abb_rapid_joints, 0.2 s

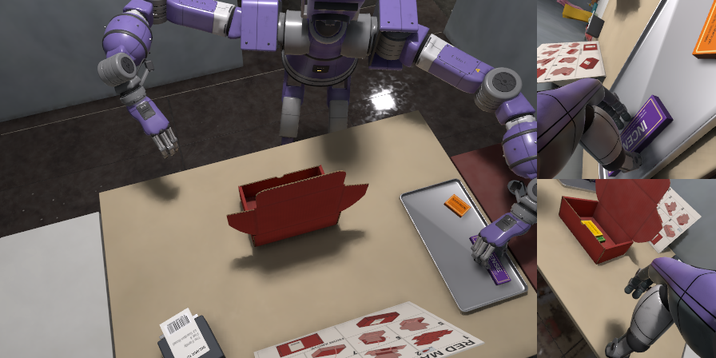R joints 71 105 -34 101 130 -66 -49, 412 -430 973, 0 0 -100, 69 72 0, 75, tips 15 2 124, 21 91 125, 4 91 125, -13 93 122. L joints 116 64 -98 51 143 -54 -111, 620 475 819, 43 12 -90, -37 93 -5, 45, tips 13 -15 124, 20 -78 125, 4 -72 125, -13 -73 121. Torso joints 319. Base. Camera 1065 -63 1889, -51 -6 -86, -9 100 -2
T_ROB_R: MoveAbsJ [71.2,105.4,-34.2,101.0,129.9,-66.1,-49.2], vmax, fine, tool0;
T_ROB_R: g_MoveTo 74.9;
T_ROB_R: Set_thumb [14.8,1.5,124.3];
T_ROB_R: Set_index [20.8,91.4,125.1];
T_ROB_R: Set_middle [4.3,91.4,125.0];
T_ROB_R: Set_ring [-12.7,92.5,121.6];
T_ROB_L: MoveAbsJ [116.3,64.2,-98.4,51.3,143.1,-54.0,-110.9], vmax, fine, tool0;
T_ROB_L: g_MoveTo 45.0;
T_ROB_L: Set_thumb [13.0,-14.6,124.2];
T_ROB_L: Set_index [20.3,-77.6,125.5];
T_ROB_L: Set_middle [4.2,-71.6,125.0];
T_ROB_L: Set_ring [-12.9,-72.7,121.4];
Set_torso [318.8];
Set_base [0.0,0.0,0.0];

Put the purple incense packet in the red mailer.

T_ROB_R: MoveAbsJ [71.1,105.3,-34.0,101.0,129.8,-66.1,-49.1], vmax, fine, tool0;
T_ROB_R: Set_thumb [15.1,1.9,123.9];
T_ROB_R: Set_index [20.8,91.3,125.1];
T_ROB_R: Set_middle [4.3,90.8,124.8];
T_ROB_R: Set_ring [-12.6,91.8,121.5];
T_ROB_L: MoveAbsJ [115.9,63.9,-98.4,50.8,143.3,-54.2,-111.2], vmax, fine, tool0;
T_ROB_L: g_MoveTo 26.5;
T_ROB_L: Set_thumb [15.0,-19.6,124.2];
T_ROB_L: Set_index [21.4,-73.4,125.5];
T_ROB_L: Set_middle [4.2,-66.7,125.0];
T_ROB_L: Set_ring [-12.8,-67.7,121.4];
